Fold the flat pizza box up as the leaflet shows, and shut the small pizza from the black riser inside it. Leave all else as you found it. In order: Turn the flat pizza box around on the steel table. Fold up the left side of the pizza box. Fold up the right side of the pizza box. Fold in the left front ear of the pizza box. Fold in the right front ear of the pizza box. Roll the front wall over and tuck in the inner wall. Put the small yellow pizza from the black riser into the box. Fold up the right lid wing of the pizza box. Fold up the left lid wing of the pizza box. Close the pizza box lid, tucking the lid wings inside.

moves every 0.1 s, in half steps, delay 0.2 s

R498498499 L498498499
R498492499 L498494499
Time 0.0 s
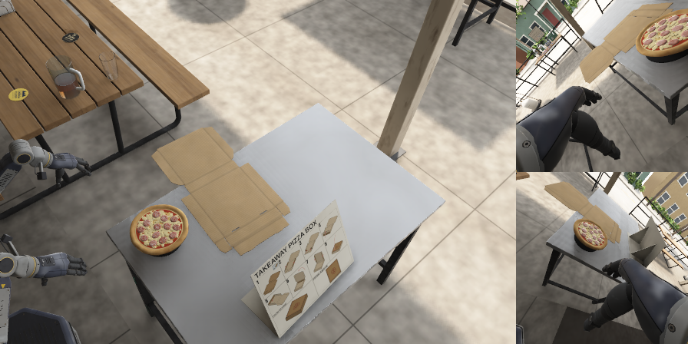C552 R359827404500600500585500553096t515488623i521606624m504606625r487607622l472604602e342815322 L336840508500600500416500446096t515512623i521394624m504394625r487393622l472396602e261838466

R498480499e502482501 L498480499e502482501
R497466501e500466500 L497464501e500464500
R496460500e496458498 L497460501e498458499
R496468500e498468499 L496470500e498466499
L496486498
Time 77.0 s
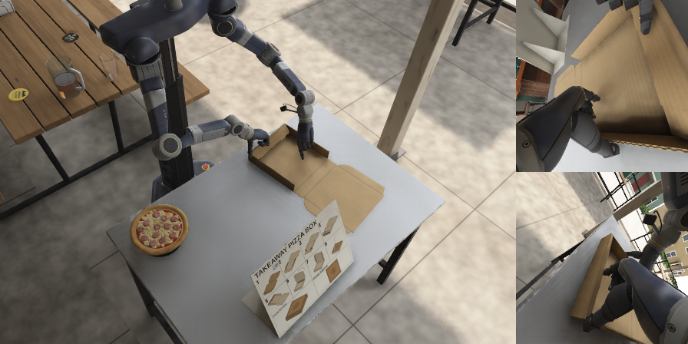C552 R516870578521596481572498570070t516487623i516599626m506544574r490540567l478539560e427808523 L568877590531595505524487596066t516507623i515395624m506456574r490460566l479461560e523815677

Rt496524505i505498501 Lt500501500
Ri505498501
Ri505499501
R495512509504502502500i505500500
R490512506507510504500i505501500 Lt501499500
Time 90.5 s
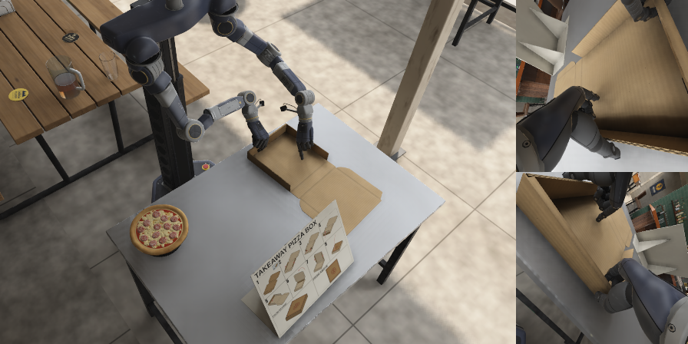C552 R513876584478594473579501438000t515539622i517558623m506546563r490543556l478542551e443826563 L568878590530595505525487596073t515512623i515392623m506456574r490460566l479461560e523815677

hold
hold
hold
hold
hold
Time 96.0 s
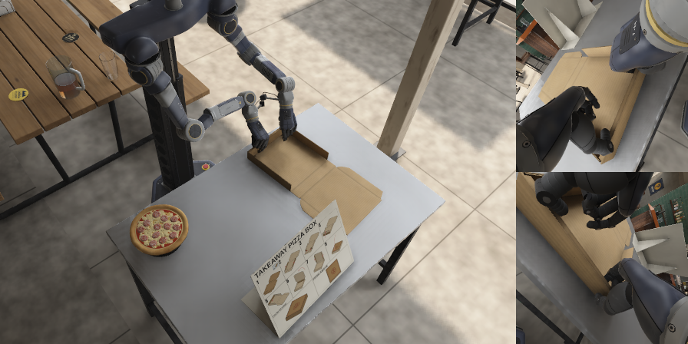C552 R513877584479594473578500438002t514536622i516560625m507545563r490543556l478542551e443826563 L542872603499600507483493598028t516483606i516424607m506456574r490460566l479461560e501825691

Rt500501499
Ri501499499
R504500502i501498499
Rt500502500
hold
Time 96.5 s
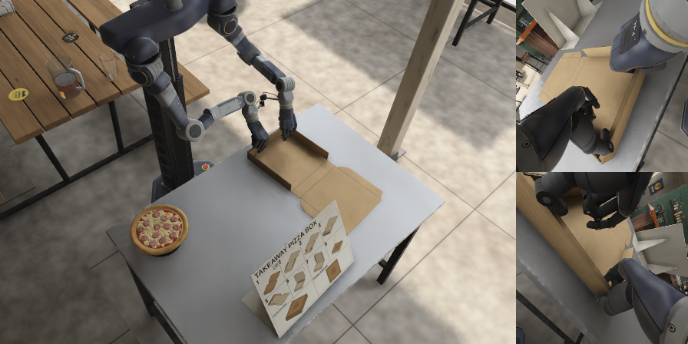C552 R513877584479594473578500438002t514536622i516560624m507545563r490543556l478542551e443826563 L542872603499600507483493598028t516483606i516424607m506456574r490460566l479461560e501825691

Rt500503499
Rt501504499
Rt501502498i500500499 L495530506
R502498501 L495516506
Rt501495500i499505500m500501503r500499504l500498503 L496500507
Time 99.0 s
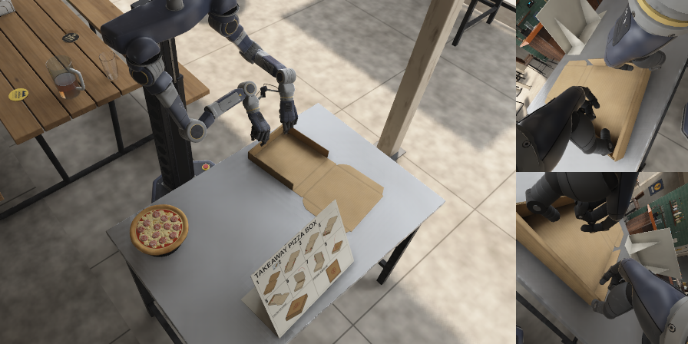C552 R513860584479594474578500438021t515522624i515571625m506545578r490540566l479539560e445824561 L542859604499600505483495598028t516483606i516424607m506456574r490460566l479461560e503824692

R498500499
Rm500500499
Rm500500499
L497498501
R494498499
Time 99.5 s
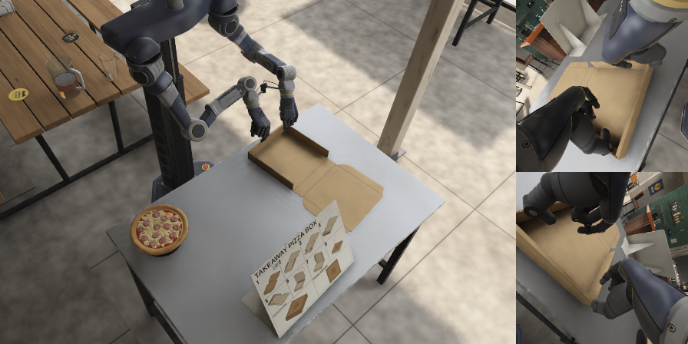C552 R513856583478594474578501438021t515522624i515572625m506543575r490540566l479539560e447823561 L542857604498600505483494598028t516483606i516424607m506456574r490460566l479461560e504823693

L496498503
R496500500
hold
hold
L498498499
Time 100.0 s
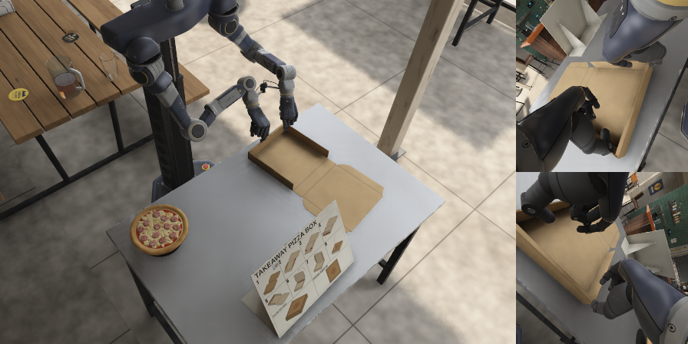C552 R512856583478594474578500438021t515522624i515572625m506543574r490540566l479539560e447823561 L542857604499600505483495598028t516483606i516424607m506456574r490460566l479461560e504823693

Rt500499500i499502500
Rt500492501i499510501
Rt500480501i499521501
Rt500472500i500528499
Rt501474498i501521498
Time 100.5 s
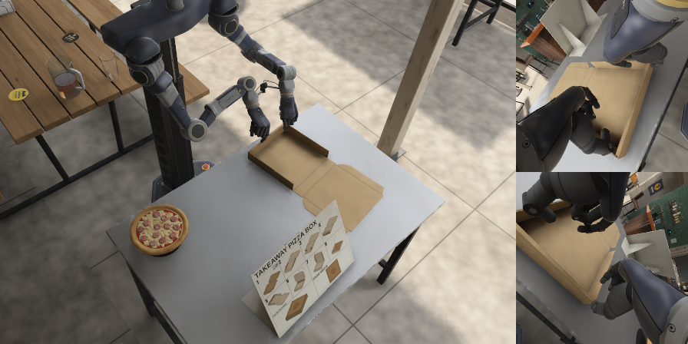C552 R512856584478594474578500438028t515518625i514578626m506543574r490540566l479539560e447823561 L542856604498600505483495598028t516483606i516424607m506456574r490460566l479461560e504822693

Ri501513497
hold
Rt500497499
hold
hold
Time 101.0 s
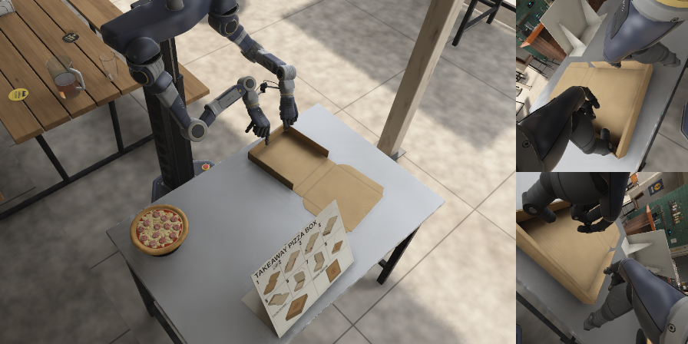C552 R512856584478594474578500438069t515489623i515602625m506543574r490540566l479539560e447823561 L542856604498600505483495598028t516483606i516424607m506456574r490460566l479461560e504822693

hold
hold
hold
hold
hold
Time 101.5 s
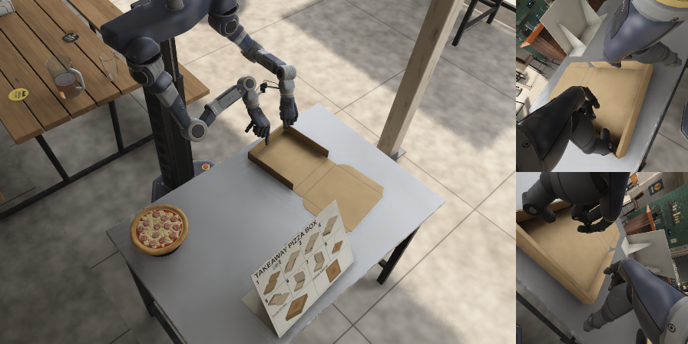C552 R512856584478594474578500438070t515488623i515602625m506543574r490540566l479539560e447823561 L542856604498600505483495598028t516483606i516424607m506456574r490460566l479461560e504822693

hold
hold
hold
hold
hold
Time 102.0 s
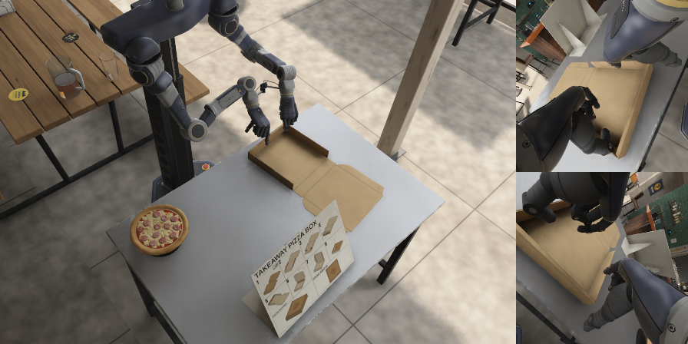C552 R512856584478594474578500438070t515488623i515602625m506543574r490540566l479539560e447823561 L542856604498600505483495598028t516483606i516424607m506456574r490460566l479461560e504822693

hold
hold
hold
hold
hold
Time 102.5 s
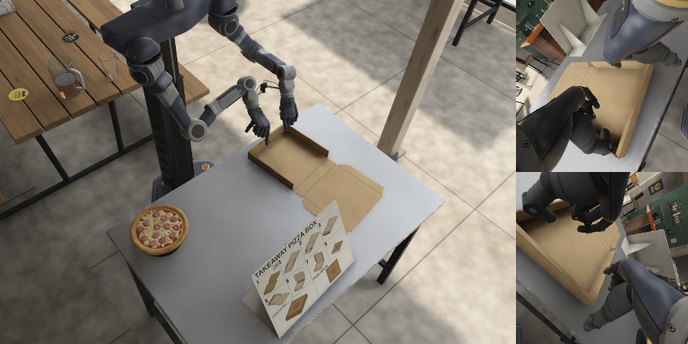C552 R512856584478594474578500438070t515488623i515602625m506543574r490540566l479539560e447823561 L542856604498600505483495598028t516483606i516424607m506456574r490460566l479461560e504822693

hold
hold
hold
hold
hold
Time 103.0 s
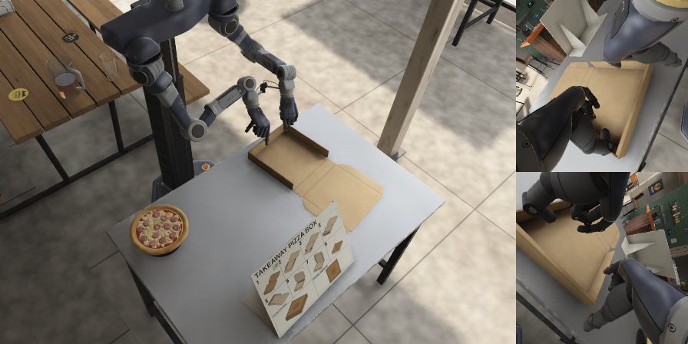C552 R512856584478594474578500438070t515488623i515602625m506543574r490540566l479539560e447823561 L542856604498600505483495598028t516483606i516424607m506456574r490460566l479461560e504822693

hold
hold
hold
hold
hold
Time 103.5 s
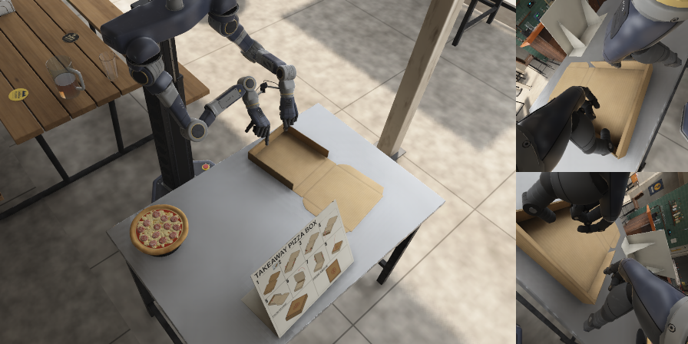C552 R512856584478594474578500438070t515488623i515602625m506543574r490540566l479539560e447823561 L542856604498600505483495598028t516483606i516424607m506456574r490460566l479461560e504822693

hold
hold
R494496495500498500500t500504501i500501500 L496496495500502500500
R482482473504486497500t500503501e470508466 L491482475496512500500
R472468450508474493500t500505501i500499500 L486466452492520503500
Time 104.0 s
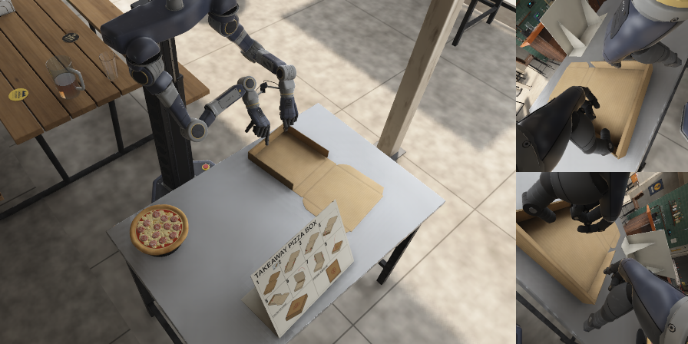C552 R512856583478594474578500438070t515488623i515602625m506543574r490540566l479539560e447823561 L542856604498600505483495598028t516483606i516424607m506456574r490460566l479461560e504822693

R464460439510468489500t500502501 L484458440491524504500
R462458438509468491500t500504501i500496501 L484456440491526504500
R464458439509468491500t500507502i500493502 L485458443489526503500
R466460440509468491500t500503500i500495500e411516481 L486458443489524503500i500499500e551474463
R466460440507468490500t499505501i500494501 L486458443489524503500e550472460
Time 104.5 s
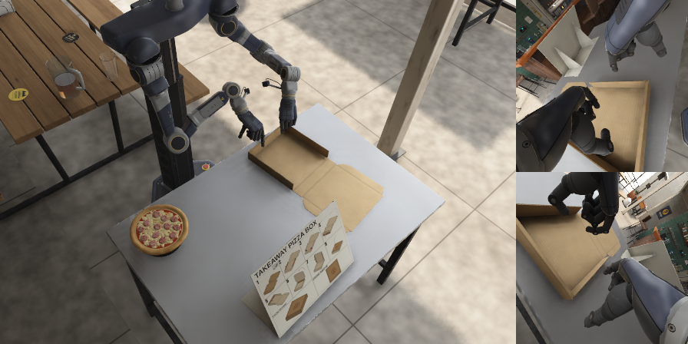C552 R505847569492597477592498460063t516493625i515600625m506543574r490540566l479539560e429828551 L538847590496600499504501600028t516483606i516424607m506456574r490460566l479461560e515819686

R467458438507468490500t500513502i501486502m500500497r500500497l500500498 L487458442489524503500e544474455
R467458438509468491500t500501499i500499499m500501500r500501500l501500500 L486458441489526503500e539474450
R465460437509468491500m500500501r500500501l500500501 L486458441489526503500t500501500e536474449
R465460437509468491500i499506498l500500501 L487460442489524503500e532474447
R465460437509468491500t500500499i500498497 L486460443489524503500
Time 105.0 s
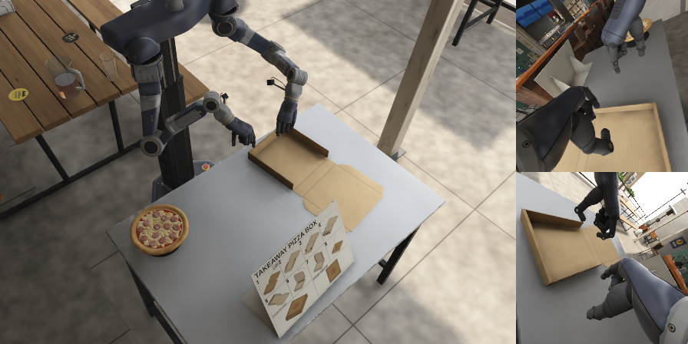C552 R497835554507599485599491489048t515503626i516588627m506544573r490540565l479539559e407831549 L535836574491599491527511596028t516483606i516423607m506456574r490460566l479461560e528811675

R467460438509468491500t500504500 L486458443489524503500
R467460438509468491500t500505500i500494494 L487458442489524503500t500501500i500499500
R466460440509466491500t500505497 L487458442489526503500
R468460441510466489500t500504495i500496493 L486460443489526503500
R468460441510468489500t499504493 L486460443491524504500
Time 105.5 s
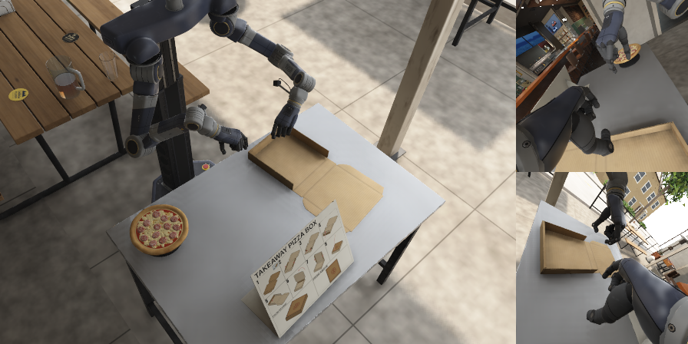C552 R489825536518598497597483518047t516503624i515586621m506543575r490540566l479539560e396827542 L532825557485598485548521585029t516484607i516422607m506456574r490460566l479461560e535804659

R468458441509468491500t499503494i500496493 L486458443491524504500
R470458441509466491500t500505491 L486458443489524503500
R470460441509466491500t500506497i500497500m500500499r500501499 L487460442489524503500
R470460441509468491500t501512498i501490499m500500497r500501498l500500498e503450450 L489460443489526503500
R472462445509470491500t501504494i501498495m500501500r500501500l501500500 L488462449489524503500
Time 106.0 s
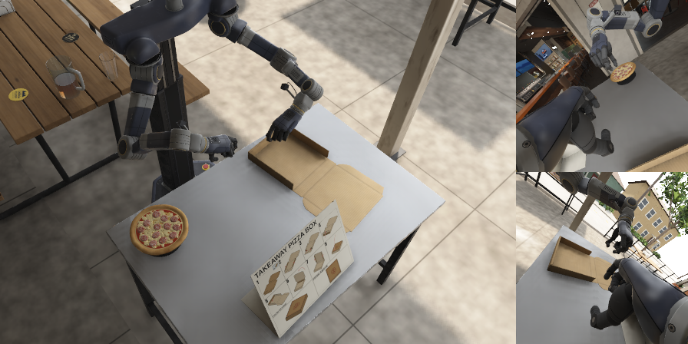C552 R480813520526596512584471545036t515511614i515581612m506543575r490540566l479539560e392818530 L528813541476595480566530569030t516484607i516422607m506456574r490460566l479461560e537794639

R483476468505482494500t500506498i501494497m500500499r500500499l500500499 L491474470
R495490493503494499500t500511497i501490497m500500497r500500497l500501498 L497490494498504499500
Rt499497501i499501500m500500501r500500501l500500501
R501498507t500495496i499506498 L501498507
Rr500500502l500500502
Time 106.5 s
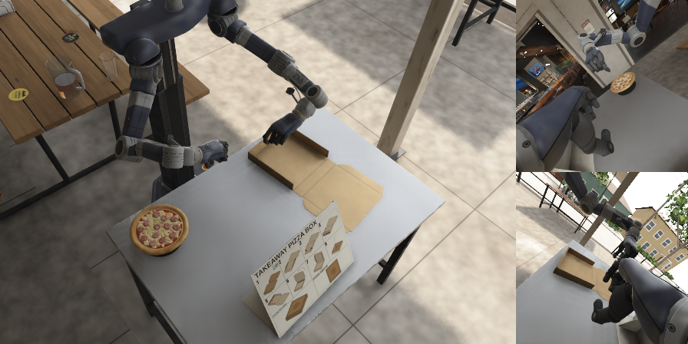C552 R476807510528593522574464557018t515523611i517570609m506544571r490541564l479540558e393809521 L526807531472594479574535557030t516484607i516422607m506456574r490460566l479461560e534785624

Rr500500501
hold
R500500504 L499500502
L500500504
hold
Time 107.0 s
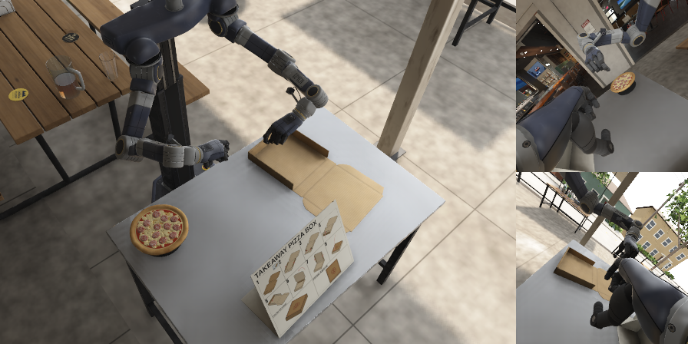C552 R476807510528593522574464557030t516516607i516578608m506544574r490540566l478540560e393809521 L526807531472594479574535557030t516484607i516422607m506456574r490460566l479461560e534785624

hold
hold
B500497496
B501488485
B501475469
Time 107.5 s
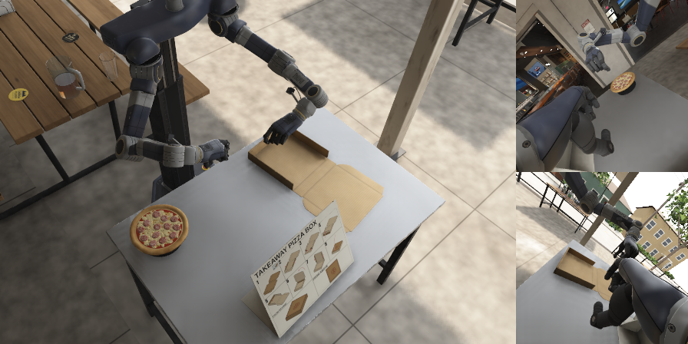C552 R476807511528593522574464557031t516516607i516578608m506544574r490540566l478540560e393809522 L526807531472594479574535557030t516484607i516422607m506456574r490460566l479461560e534785624

L490500493500500500500 B501463453
B501453442
L486498493 B502447435
B501446432
B501448434
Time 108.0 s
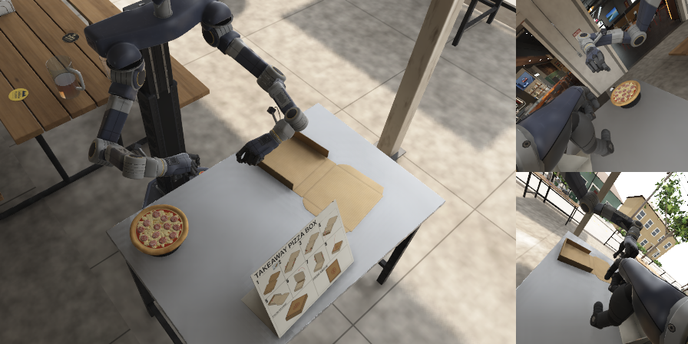C552 R445807490531594517582465545031t516516607i516578608m506544574r490540566l478540560e369809515 L497807502468593483582536545030t516484607i516422607m506456574r490460566l479461560e522785597

B501454441
B501463452
B500474466
B500486482
hold
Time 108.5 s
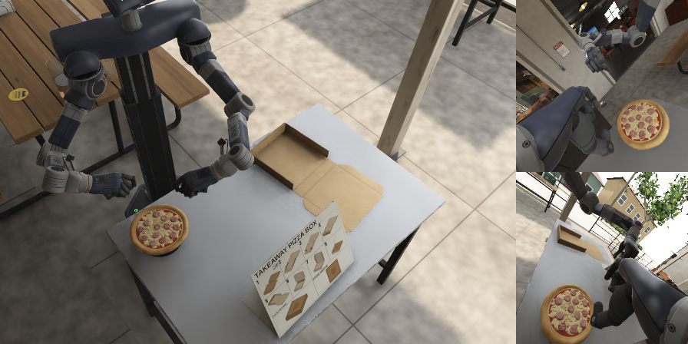C552 R395807470535593510590464525031t516516607i516578608m506544574r490540566l478540560e326809511 L450807470466594491590535526030t516484607i516422607m506456574r490460566l479461560e494785556

hold
R505498503
hold
hold
hold
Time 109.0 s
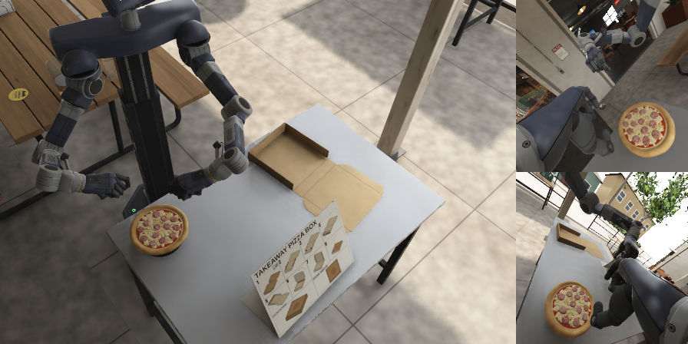C552 R394807470534594509590465524031t516516607i516578608m506544574r490540566l478540560e321809511 L448807469465593491590536524030t516484607i516422607m506456574r490460566l479461560e490785551

hold
hold
hold
hold
R499502502 L498502504
